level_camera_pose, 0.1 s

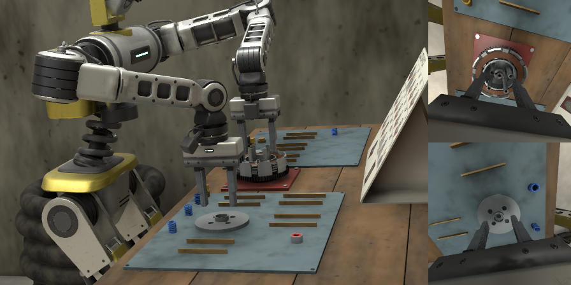R -34 420 1351, 0 100 0, -96 0 28, 48. L 67 393 1643, 0 100 -1, 96 0 -29, 58. Base. Camera 471, -2 22 98, 99 10 0
R492605588500600500404500528048 L517598661500600499596500471058 B500500500

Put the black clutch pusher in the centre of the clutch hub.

L516591662500600500596500471058
